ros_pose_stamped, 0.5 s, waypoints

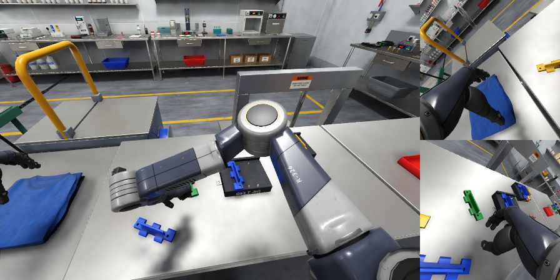R 422 62 120, 0 -2 -100, 75 -66 1, 34, tips 15 22 125, 23 70 126, 6 71 126, -10 40 66, -21 39 59. L 469 488 230, 0 0 -100, -100 0 0, 96, tips 15 12 123, 21 -106 124, 4 -106 125, -13 -107 122, -28 -104 102. Base. Camera 118 -9 620, 76 -10 -64, -13 -99 0
right_pose: {position: {x: 0.4216, y: 0.0621, z: 0.1197}, orientation: {x: 0.910, y: 0.414, z: -0.007, w: 0.010}}
right_gripper: {position: 0.0335}
right_thumb: {thumb_x: 0.0147, thumb_y: 0.0222, thumb_z: 0.1249}
right_index: {index_x: 0.0234, index_y: 0.0705, index_z: 0.1256}
right_middle: {middle_x: 0.0060, middle_y: 0.0710, middle_z: 0.1258}
right_ring: {ring_x: -0.0100, ring_y: 0.0402, ring_z: 0.0659}
right_little: {little_x: -0.0212, little_y: 0.0392, little_z: 0.0594}
left_pose: {position: {x: 0.4691, y: 0.4880, z: 0.2302}, orientation: {x: 0.707, y: -0.707, z: 0.000, w: 0.002}}
left_gripper: {position: 0.0960}
left_thumb: {thumb_x: 0.0150, thumb_y: 0.0120, thumb_z: 0.1231}
left_index: {index_x: 0.0211, index_y: -0.1056, index_z: 0.1242}
left_middle: {middle_x: 0.0040, middle_y: -0.1062, middle_z: 0.1253}
left_ring: {ring_x: -0.0126, ring_y: -0.1069, ring_z: 0.1215}
left_little: {little_x: -0.0282, little_y: -0.1044, little_z: 0.1022}
base: {forward: 0.0000, left: 0.0000, turn_left: 0.000}

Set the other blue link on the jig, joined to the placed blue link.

right_pose: {position: {x: 0.3776, y: 0.1481, z: 0.0913}, orientation: {x: 0.851, y: 0.526, z: -0.001, w: 0.002}}
right_gripper: {position: 0.0331}
right_thumb: {thumb_x: 0.0148, thumb_y: 0.0223, thumb_z: 0.1249}
right_index: {index_x: 0.0234, index_y: 0.0704, index_z: 0.1255}
right_middle: {middle_x: 0.0060, middle_y: 0.0711, middle_z: 0.1257}
right_ring: {ring_x: -0.0101, ring_y: 0.0404, ring_z: 0.0658}
right_little: {little_x: -0.0210, little_y: 0.0391, little_z: 0.0594}
left_pose: {position: {x: 0.4691, y: 0.4877, z: 0.2304}, orientation: {x: 0.707, y: -0.707, z: 0.000, w: 0.001}}
base: {forward: -0.0001, left: -0.0001, turn_left: 0.000}
